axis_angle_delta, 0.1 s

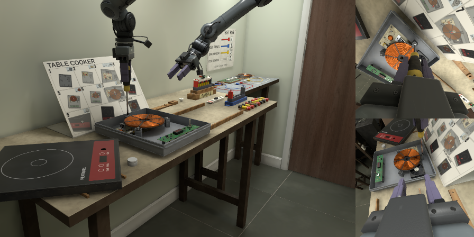R 518 37 991, 6 84 -54, 100 -7 0, 46. L 582 264 1002, 0 0 -100, 55 -83 0, 31. Base. Camera -270 1019 1195, 59 -75 -30, -78 -62 2

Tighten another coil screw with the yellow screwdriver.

right position: 0.0 0.0 0.0; rotation: 0.98 0.10 0.18 0.1
left position: 0.0 0.0 -0.4; rotation: 0.00 0.00 -1.00 15.0; gripper: 0.0
base: 0.0 0.0 0.0
